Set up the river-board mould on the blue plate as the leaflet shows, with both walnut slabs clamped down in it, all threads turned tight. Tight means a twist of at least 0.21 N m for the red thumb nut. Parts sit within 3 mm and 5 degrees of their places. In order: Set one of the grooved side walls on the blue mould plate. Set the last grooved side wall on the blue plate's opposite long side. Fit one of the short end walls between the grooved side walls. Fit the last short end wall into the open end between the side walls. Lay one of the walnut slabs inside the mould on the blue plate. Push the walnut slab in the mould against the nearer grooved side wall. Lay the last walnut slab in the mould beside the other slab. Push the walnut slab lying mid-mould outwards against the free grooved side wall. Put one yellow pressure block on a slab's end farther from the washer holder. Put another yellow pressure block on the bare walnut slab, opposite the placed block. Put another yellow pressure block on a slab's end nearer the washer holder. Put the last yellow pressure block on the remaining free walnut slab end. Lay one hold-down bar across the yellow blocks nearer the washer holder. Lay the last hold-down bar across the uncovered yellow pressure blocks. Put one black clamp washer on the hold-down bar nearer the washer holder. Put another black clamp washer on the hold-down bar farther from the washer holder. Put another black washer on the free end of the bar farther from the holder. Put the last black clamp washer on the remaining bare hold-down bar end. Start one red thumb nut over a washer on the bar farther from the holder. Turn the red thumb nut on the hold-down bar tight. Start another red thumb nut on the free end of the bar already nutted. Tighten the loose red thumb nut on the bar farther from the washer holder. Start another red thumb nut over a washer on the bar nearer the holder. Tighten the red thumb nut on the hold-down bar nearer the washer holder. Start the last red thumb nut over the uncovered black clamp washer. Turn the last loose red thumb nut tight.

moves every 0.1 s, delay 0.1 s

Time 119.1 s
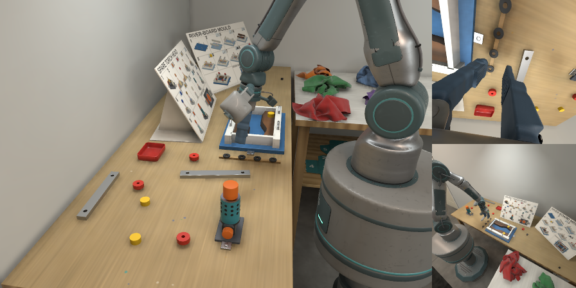C529 R518629492484599494483491402032e574488468

hold
hold
R498490497500499500500
R494483494500496500500
R485488485500490499500
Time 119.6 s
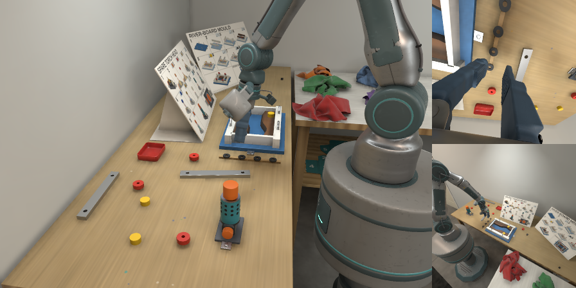C529 R517627491484599494485491402032e575488467

R474497476500484498503
R465503470500480497500
R462504467500478497500
R462504466500477498500
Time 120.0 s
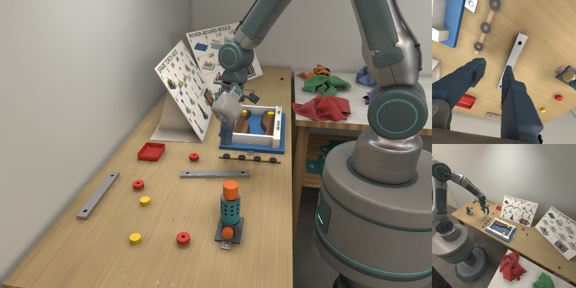C529 R504626481490599491509492401035e569489464

R462503466500477498500
R461503466500477498500
R461504466500477498500
R462504467501476498503
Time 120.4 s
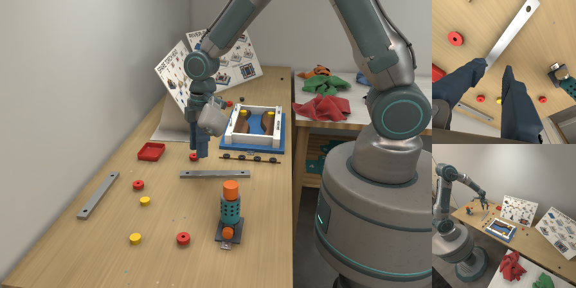C529 R487628466498599490543491410035e555495460

R462504467501477499500
R461504467501477499500
R461504468501477499500
R464504470501479499500
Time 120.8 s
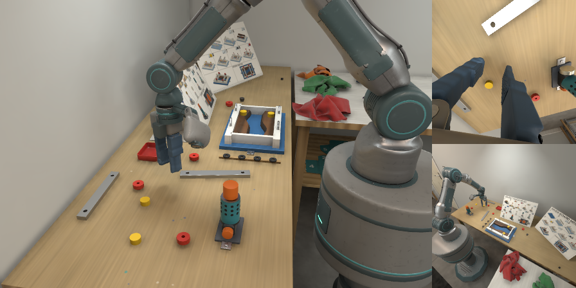C529 R470630452505600492572491431038e542504453

R469503474501481499500
R479505482501487500500
R489507491501494501500
R497504497500498501500
